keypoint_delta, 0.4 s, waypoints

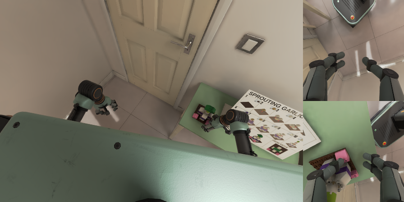R 373 780 200, -16 98 9, -78 -7 -62, 46, tips 0 -32 145, 12 31 146, -12 31 146. L -254 663 257, 0 100 0, -86 0 -52, 42, tips 0 30 146, 12 -29 147, -12 -28 146. Base. Camera 1571, 0 90 43, 100 0 0

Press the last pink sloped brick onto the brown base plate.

R499516499499500501499500501t500500500i500501500m500500500 L500500500t500499500i500500500m500500500 B500500500
